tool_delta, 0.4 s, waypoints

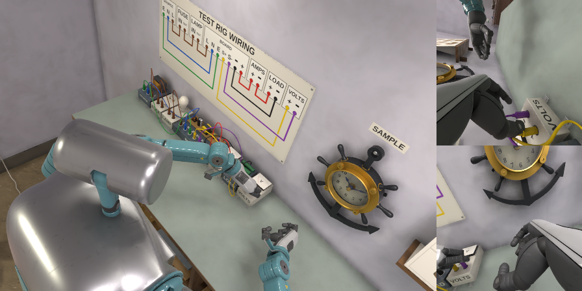R 328 1007 584, -25 53 81, 95 0 30, 25, tips 17 19 106, 16 74 107, 6 44 74. L 269 1050 756, 47 82 33, -66 7 75, 26, tips 17 -18 124, 15 -75 125, 6 -44 75. Base. Camera 1136, 10 73 67, 99 -13 0

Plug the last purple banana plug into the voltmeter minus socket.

R492484468503486494499t500500500i500500500m500500500 L514524438499500501504t498503501m500500500 B500500500
